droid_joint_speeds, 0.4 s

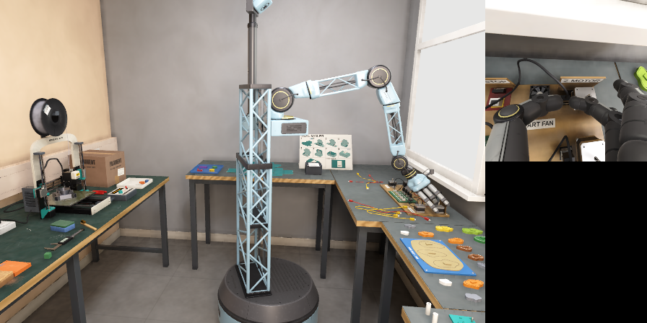R joints 22 72 0 95 14 -29 75, 804 -338 51, 57 -36 -74, -41 -90 12, 9, tips 0 -18 158, 30 94 176, 0 15 161, -30 94 176. Torso joints 738. Base. Camera -506 -1774 635, 19 96 -21, 98 -19 0

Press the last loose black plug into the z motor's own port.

[0.00, 0.02, 0.00, -0.01, 0.00, -0.01, 0.00, 1.00, 0.000, 0.000, 0.000, 0.000, 0.000, 0.000, 0.000, 0.000, 0.000, 0.000, 0.000, 0.000, 0.000, 0.000, 0.000, 0.000]
